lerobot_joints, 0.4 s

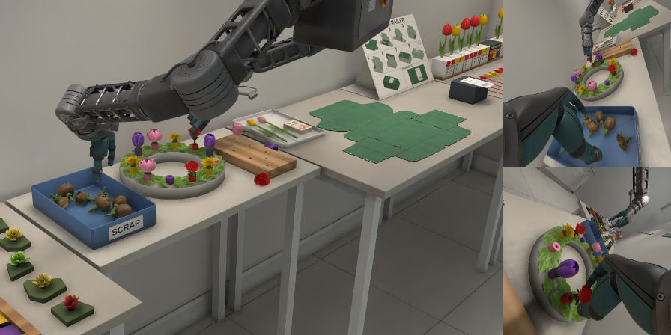R joints 21 41 -63 101 46 -29 -50, 433 -65 102, 45 4 -89, 0 100 5, 17, tips 15 24 124, 15 69 125, 6 44 66, -10 42 59. L joints -1 65 -20 92 101 -59 -77, 418 398 166, 0 -1 -100, -32 95 -1, 48, tips 15 -4 124, 15 -89 125, 6 -44 74, -10 -40 66. Torso joints 532. Base. Camera -508 1560 866, 38 -82 -43, -90 -44 4
{"right_j1.pos": 20.9, "right_j2.pos": 40.8, "right_j3.pos": -63.1, "right_j4.pos": 101.2, "right_j5.pos": 46.5, "right_j6.pos": -29.5, "right_j7.pos": -49.7, "right_grip.pos": 18, "right_thumb_x.pos": 15.1, "right_thumb_y.pos": 24.1, "right_thumb_z.pos": 123.9, "right_index_x.pos": 15.3, "right_index_y.pos": 68.6, "right_index_z.pos": 125.0, "right_middle_x.pos": 6.5, "right_middle_y.pos": 43.7, "right_middle_z.pos": 66.2, "right_ring_x.pos": -9.9, "right_ring_y.pos": 41.6, "right_ring_z.pos": 58.6, "left_j1.pos": -0.5, "left_j2.pos": 64.8, "left_j3.pos": -19.6, "left_j4.pos": 92.1, "left_j5.pos": 101.1, "left_j6.pos": -58.9, "left_j7.pos": -77.2, "left_grip.pos": 50, "left_thumb_x.pos": 14.8, "left_thumb_y.pos": -3.7, "left_thumb_z.pos": 124.3, "left_index_x.pos": 15.1, "left_index_y.pos": -89.2, "left_index_z.pos": 125.0, "left_middle_x.pos": 6.4, "left_middle_y.pos": -43.6, "left_middle_z.pos": 73.9, "left_ring_x.pos": -9.8, "left_ring_y.pos": -40.5, "left_ring_z.pos": 65.6, "t1.pos": 532.2, "forward.pos": 0.0, "left.pos": 0.0, "turn_left.pos": 0.0}

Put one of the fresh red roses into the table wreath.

{"right_j1.pos": 21.0, "right_j2.pos": 39.9, "right_j3.pos": -64.0, "right_j4.pos": 98.8, "right_j5.pos": 47.2, "right_j6.pos": -27.8, "right_j7.pos": -51.1, "right_grip.pos": 3, "right_thumb_x.pos": 15.4, "right_thumb_y.pos": 29.0, "right_thumb_z.pos": 123.1, "right_index_x.pos": 15.9, "right_index_y.pos": 64.2, "right_index_z.pos": 124.1, "right_middle_x.pos": 6.4, "right_middle_y.pos": 43.7, "right_middle_z.pos": 66.6, "right_ring_x.pos": -9.9, "right_ring_y.pos": 41.6, "right_ring_z.pos": 58.8, "left_j1.pos": -0.5, "left_j2.pos": 64.8, "left_j3.pos": -19.6, "left_j4.pos": 92.1, "left_j5.pos": 101.1, "left_j6.pos": -58.9, "left_j7.pos": -77.2, "left_grip.pos": 50, "left_thumb_x.pos": 14.8, "left_thumb_y.pos": -3.3, "left_thumb_z.pos": 124.3, "left_index_x.pos": 15.2, "left_index_y.pos": -89.9, "left_index_z.pos": 125.7, "left_middle_x.pos": 6.5, "left_middle_y.pos": -43.6, "left_middle_z.pos": 73.8, "left_ring_x.pos": -9.8, "left_ring_y.pos": -40.2, "left_ring_z.pos": 65.4, "t1.pos": 532.2, "forward.pos": -0.1, "left.pos": 0.0, "turn_left.pos": 0.0}
